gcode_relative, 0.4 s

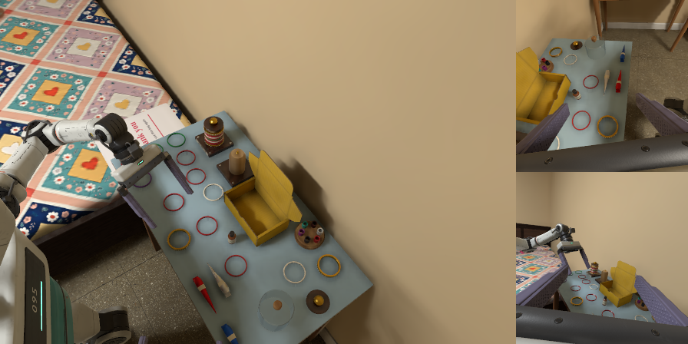R 394 -165 1126, 36 93 -7, 93 -36 0, 128. L 432 223 976, 37 -56 -74, -83 -55 0, 128. Base. Camera 438 -319 1871, 24 53 -81, 94 -32 7

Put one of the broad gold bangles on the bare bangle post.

T2 G91 G1 X0.3 Y-0.8 Z-67.1 A0.1 B0.1 C-0.5 S100.6
